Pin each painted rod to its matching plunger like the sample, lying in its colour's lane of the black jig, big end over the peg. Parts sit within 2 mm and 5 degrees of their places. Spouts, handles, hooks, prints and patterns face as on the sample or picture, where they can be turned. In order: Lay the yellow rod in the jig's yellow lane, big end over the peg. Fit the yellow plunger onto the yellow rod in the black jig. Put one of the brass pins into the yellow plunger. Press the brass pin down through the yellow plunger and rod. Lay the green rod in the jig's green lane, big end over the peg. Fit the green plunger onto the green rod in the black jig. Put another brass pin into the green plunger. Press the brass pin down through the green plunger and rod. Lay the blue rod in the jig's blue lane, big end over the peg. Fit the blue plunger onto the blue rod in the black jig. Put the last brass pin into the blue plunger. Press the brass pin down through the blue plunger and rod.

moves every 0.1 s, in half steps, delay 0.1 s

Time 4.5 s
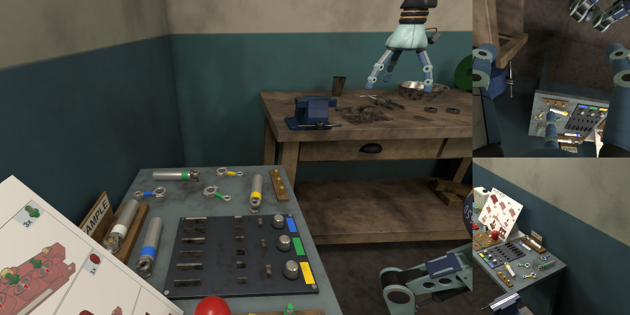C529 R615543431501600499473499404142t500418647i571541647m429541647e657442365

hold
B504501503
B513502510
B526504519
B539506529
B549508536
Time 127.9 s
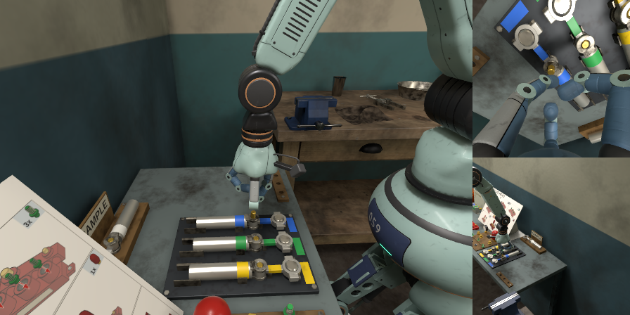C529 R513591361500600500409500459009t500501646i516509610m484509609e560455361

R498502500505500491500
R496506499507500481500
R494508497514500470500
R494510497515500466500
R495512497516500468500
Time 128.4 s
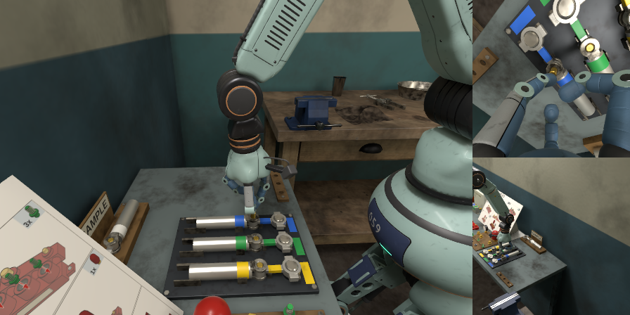C529 R512593361520597509411522460009t500500647i516509609m484510609e552461358

R498514498513500474500
R498516500506500487500
R500518500501500496500
R500522500
R498524500
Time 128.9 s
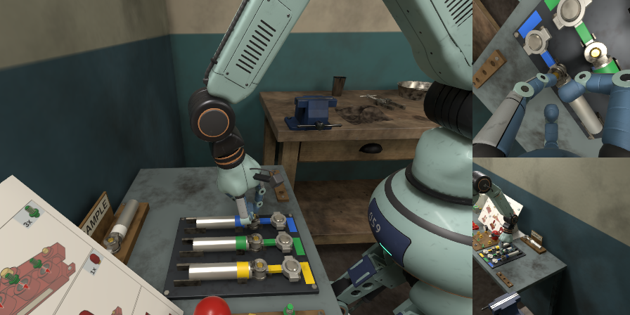C529 R512597361533593515415536462009t500500646i516509609m484510609e544468356

R500524500500500500500
R500522500
R500520500
R500522500t500499501
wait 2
R500514500
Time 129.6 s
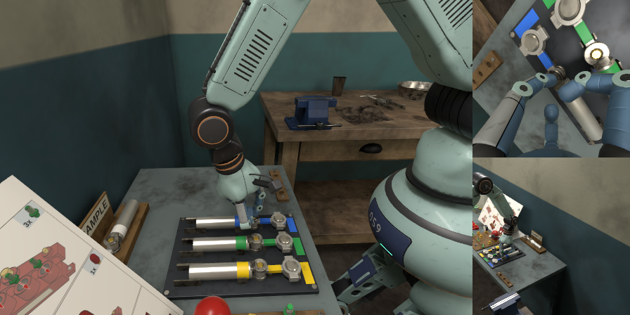C529 R512598361533593515415536462009t500500646i516509609m484510609e543470356

R500504500499500504500
R502490500494500513500
R504478501489500522500t500500502
R506470503484500532500t500500501
R506470503483500539500t500501500
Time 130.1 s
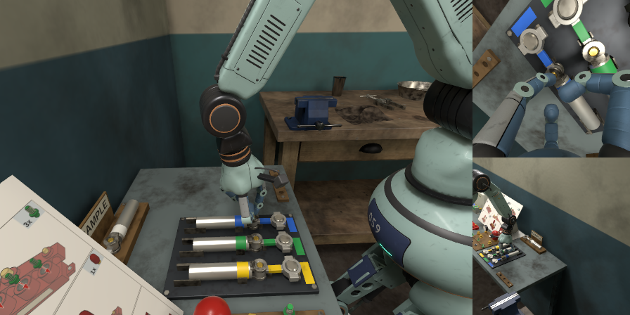C529 R513595361518598508410520460009t500499648i516509609m484510609e551462358

R505476503486500532500
R503484504491500523500t500500499
R500494502496500513500t500500499
R500498500
hold
